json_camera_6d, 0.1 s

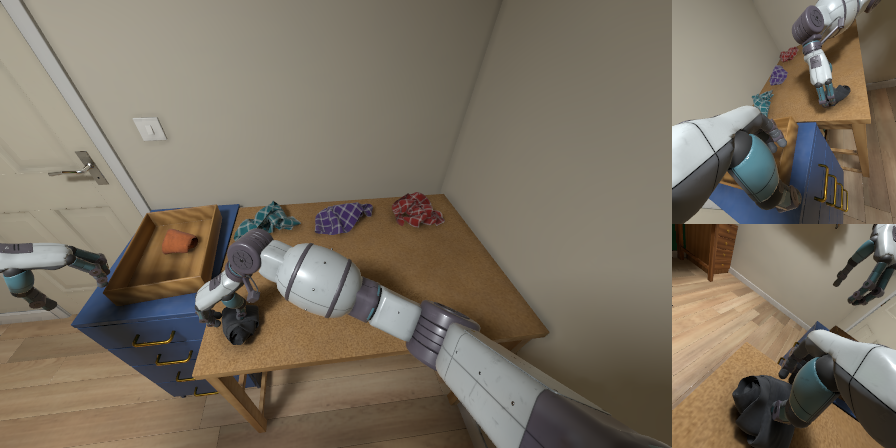R -298 256 692, 1 75 66, -98 14 -14, 40, tips 21 26 153, 30 86 155, 6 87 155. L -607 155 587, -2 76 65, -71 45 -54, 74, tips 21 -11 153, 30 -105 155, 6 -105 155. Base. Head -6 41. Camera 1506, 0 -75 -66
{"right": {"position": [-0.298, 0.256, 0.692], "rotation": [0.194, 0.651, -0.734, -0.981, 0.136, -0.138], "gripper": 0.040, "thumb": [0.021, 0.026, 0.153], "index": [0.030, 0.086, 0.155], "middle": [0.006, 0.087, 0.155]}, "left": {"position": [-0.607, 0.155, 0.587], "rotation": [0.703, 0.473, -0.531, -0.711, 0.451, -0.539], "gripper": 0.074, "thumb": [0.021, -0.011, 0.153], "index": [0.030, -0.105, 0.155], "middle": [0.006, -0.105, 0.155]}, "base": [0.000, 0.000, 0.000], "head": [-0.101, 0.720]}

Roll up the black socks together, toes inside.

{"right": {"position": [-0.292, 0.239, 0.679], "rotation": [0.166, 0.651, -0.741, -0.986, 0.097, -0.136], "gripper": 0.044, "thumb": [0.022, 0.024, 0.153], "index": [0.030, 0.090, 0.155], "middle": [0.006, 0.090, 0.155]}, "left": {"position": [-0.607, 0.156, 0.587], "rotation": [0.703, 0.473, -0.531, -0.711, 0.451, -0.539], "gripper": 0.075, "thumb": [0.021, -0.011, 0.153], "index": [0.030, -0.105, 0.155], "middle": [0.006, -0.105, 0.155]}, "base": [0.000, 0.000, 0.000], "head": [-0.102, 0.720]}
